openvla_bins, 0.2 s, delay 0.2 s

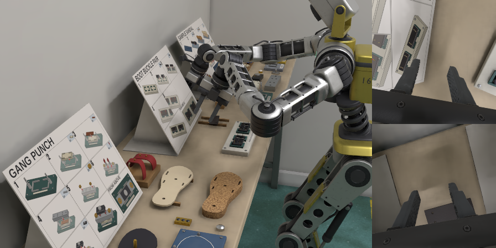R -7 -118 2183, -43 80 42, 30 -32 90, 48. L 61 -33 1777, -40 80 45, 87 48 -8, 47. Base. Camera 766, 1 -92 -38

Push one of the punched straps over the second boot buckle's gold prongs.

142 124 124 111 175 138 112 128 128 128 128 128 128 108 128 128 128
